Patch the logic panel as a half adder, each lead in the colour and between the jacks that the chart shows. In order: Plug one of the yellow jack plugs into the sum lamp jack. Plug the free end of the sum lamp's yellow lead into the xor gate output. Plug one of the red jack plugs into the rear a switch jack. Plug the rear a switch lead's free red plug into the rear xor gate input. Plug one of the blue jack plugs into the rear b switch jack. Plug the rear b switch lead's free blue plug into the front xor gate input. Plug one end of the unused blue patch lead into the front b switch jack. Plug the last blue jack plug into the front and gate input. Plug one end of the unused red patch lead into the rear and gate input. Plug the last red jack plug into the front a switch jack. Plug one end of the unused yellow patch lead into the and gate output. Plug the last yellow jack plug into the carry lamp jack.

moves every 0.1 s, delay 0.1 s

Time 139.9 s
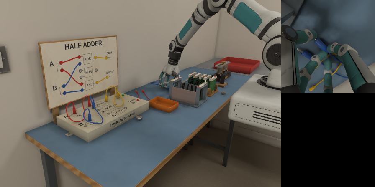C520 R547603564486599507440486579053t500452645i509498647m516523647r483523647l491499647e590478487

Rt500503502i482503489l517502489
Rt500504502i480501487l517499489
hold
hold
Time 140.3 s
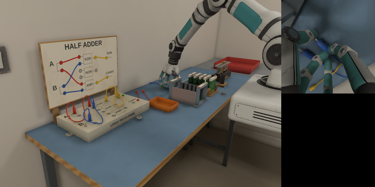C520 R547603563486599507441486579052t500454648i508499647m517523647r483523647l492500647e590478487

R501495500
R501488499
R502479499t500497499i497499498l504498498
R502474498i495498496l506498496
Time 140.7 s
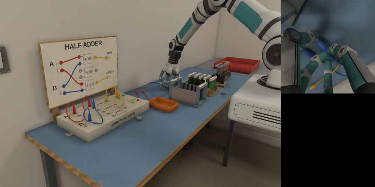C520 R547601564486599507440486579051t500456648i508499647m516523647r483523647l491499647e591476486

R502477498i493498495l509497495
R502483499t500499499i490499493l512498492
R501490499i487501492l514499491
Rt500501499i484503491l516501490
